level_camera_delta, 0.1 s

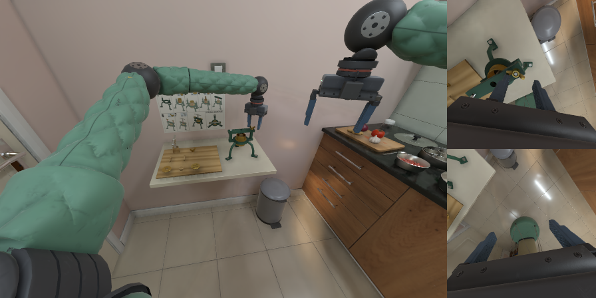R 298 171 383, 0 100 0, 91 0 -41, 110. L 168 352 764, 0 100 0, 83 0 -56, 48. Camera 533, 0 55 83, 100 0 0

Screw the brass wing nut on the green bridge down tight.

R500500500500500500500 L510501520500492500501
